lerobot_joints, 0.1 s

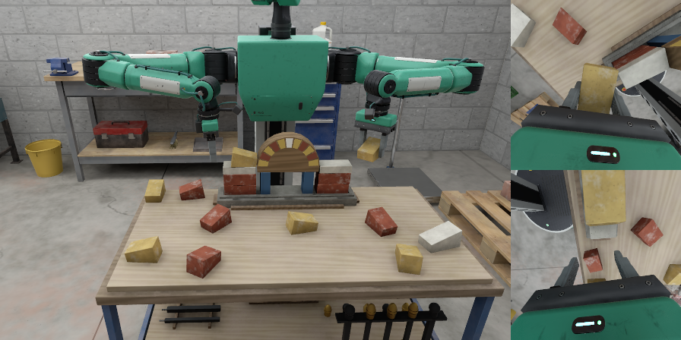R joints 100 64 -103 139 91 -82 -22, 383 -246 186, -1 5 -100, 100 9 0, 70. L joints 90 60 -87 129 -89 93 26, 445 252 212, 0 1 -100, -68 -74 -1, 52. Torso joints 645. Base. Camera 1513 -155 661, -90 4 -43, 4 100 0
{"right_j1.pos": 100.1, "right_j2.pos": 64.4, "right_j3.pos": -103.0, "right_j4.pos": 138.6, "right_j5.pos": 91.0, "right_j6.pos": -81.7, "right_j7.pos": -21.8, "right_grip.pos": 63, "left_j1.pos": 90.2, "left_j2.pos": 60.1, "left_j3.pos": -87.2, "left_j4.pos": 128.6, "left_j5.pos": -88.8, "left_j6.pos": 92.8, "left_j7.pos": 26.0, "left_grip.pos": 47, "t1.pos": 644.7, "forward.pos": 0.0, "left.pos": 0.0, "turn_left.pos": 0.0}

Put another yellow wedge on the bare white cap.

{"right_j1.pos": 93.9, "right_j2.pos": 77.0, "right_j3.pos": -105.2, "right_j4.pos": 137.2, "right_j5.pos": 88.8, "right_j6.pos": -73.5, "right_j7.pos": -39.3, "right_grip.pos": 63, "left_j1.pos": 90.3, "left_j2.pos": 55.3, "left_j3.pos": -85.8, "left_j4.pos": 130.4, "left_j5.pos": -87.4, "left_j6.pos": 93.5, "left_j7.pos": 12.1, "left_grip.pos": 38, "t1.pos": 644.9, "forward.pos": -0.1, "left.pos": 0.1, "turn_left.pos": 0.0}
